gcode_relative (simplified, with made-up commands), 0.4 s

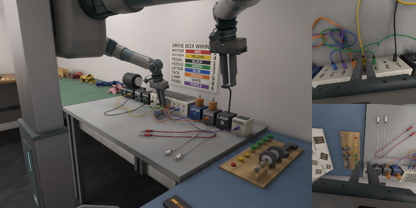R 449 -464 295, 24 -1 -97, 9 100 1, 23. L 623 96 46, 24 0 -97, 0 100 0, 13. Base. Camera -339 -924 460, 64 72 -28, 75 -66 0

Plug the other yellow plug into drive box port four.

T1 G91 G1 X0.2 Y-0.1 Z-0.1
T2 G91 G1 X4.8 Y0.0 Z0.0 A0.0 B0.0 C0.0 S0.0
M100 (base) -0.3 0.1 0.0
